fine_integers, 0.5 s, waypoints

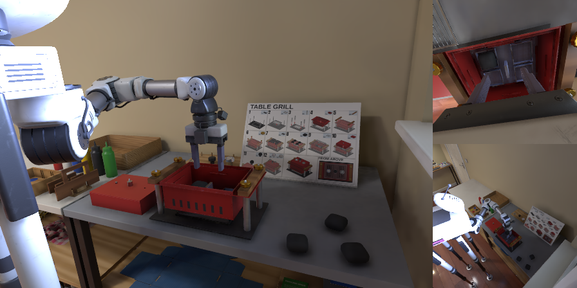R 579 -117 147, 0 1 -100, 30 -96 0, 66. Base. Camera 34 -621 423, 73 63 -28, 64 -77 -6
57898,-11746,14696,-31018,-4688,-76,6634,0,0,0

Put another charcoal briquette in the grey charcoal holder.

56243,-31845,18474,-30901,-5838,-25,6771,-1,0,1
